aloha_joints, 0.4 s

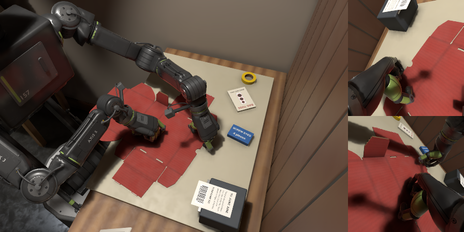R joints 59 3 -79 99 32 -82 54, 407 138 10, -3 -2 -100, 83 56 -4, 28, tips 16 17 107, 16 76 106, 6 44 74, -10 40 66, -21 39 59. L joints 50 28 -34 80 44 -88 5, 572 214 16, -22 9 -97, -91 34 24, 28, tips 16 -17 107, 16 -78 108, 6 -43 75, -10 -40 66, -22 -39 59. Torso joints 356. Base. Camera 809 -256 895, -34 47 -81, 84 54 -3
[0.865, 0.481, -0.599, 1.395, 0.765, -1.529, 0.088, 0.30, 0.016, -0.017, 0.107, 0.016, -0.078, 0.108, 0.006, -0.043, 0.075, -0.010, -0.040, 0.066, -0.022, -0.039, 0.059, 1.034, 0.055, -1.373, 1.729, 0.562, -1.432, 0.941, 0.29, 0.016, 0.017, 0.107, 0.016, 0.076, 0.106, 0.006, 0.044, 0.074, -0.010, 0.040, 0.066, -0.021, 0.039, 0.059, 0.356, 0.000, 0.000, 0.000]

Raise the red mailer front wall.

[0.844, 0.495, -0.593, 1.436, 0.771, -1.545, 0.106, 0.29, 0.016, -0.017, 0.107, 0.016, -0.076, 0.108, 0.006, -0.043, 0.075, -0.010, -0.040, 0.066, -0.021, -0.039, 0.060, 1.021, 0.050, -1.390, 1.698, 0.572, -1.427, 0.930, 0.37, 0.016, 0.014, 0.107, 0.014, 0.088, 0.113, 0.006, 0.043, 0.074, -0.010, 0.040, 0.066, -0.021, 0.039, 0.059, 0.355, 0.000, 0.000, 0.000]
